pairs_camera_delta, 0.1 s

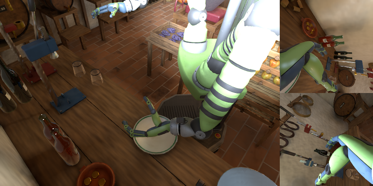R -197 -409 967, -50 67 -55, -84 -23 48, 113, tips 15 -23 143, 23 105 144, 6 105 144. L -15 72 729, -69 -58 44, 63 -77 -3, 112, tips 15 22 143, 23 -105 144, 6 -105 144. Camera 810, -1 -67 -74

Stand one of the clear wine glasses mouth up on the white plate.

R: position x=-10 y=+32 z=+11 rotation rx=+11.0 ry=-6.0 rz=-1.4 grip=+1 thumb thumb_x=+0 thumb_y=+0 thumb_z=+0 index index_x=+0 index_y=+1 index_z=+0 middle middle_x=+0 middle_y=-1 middle_z=+0 | L: position x=-26 y=-25 z=+19 rotation rx=+5.5 ry=+6.3 rz=-5.5 grip=+1 thumb thumb_x=+0 thumb_y=+1 thumb_z=+0 index index_x=+0 index_y=+0 index_z=+0 middle middle_x=+0 middle_y=+0 middle_z=+0
